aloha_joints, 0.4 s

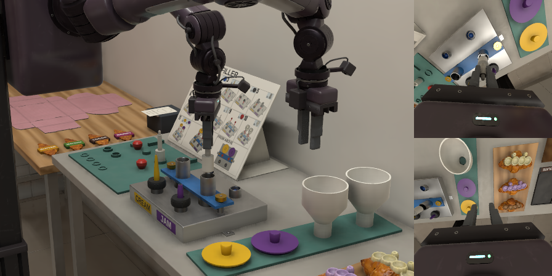R joints 122 60 -133 100 -72 12 126, 475 -361 1145, 0 0 -100, 1 -100 0, 28. L joints 95 2 -112 91 -68 4 -40, 412 -49 1056, 0 0 -100, -63 -78 0, 13. Torso joints 931. Base. Camera -366 -1400 1613, 47 82 -33, 87 -50 -1
[1.652, 0.030, -1.962, 1.588, -1.181, 0.072, -0.692, 0.11, 2.131, 1.042, -2.324, 1.747, -1.264, 0.218, 2.197, 0.25, 0.931, 0.000, 0.000, 0.000]

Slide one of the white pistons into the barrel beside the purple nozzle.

[1.620, 0.019, -1.985, 1.561, -1.157, 0.050, -0.705, 0.00, 2.131, 1.042, -2.324, 1.748, -1.265, 0.218, 2.198, 0.25, 0.931, 0.000, 0.000, 0.000]
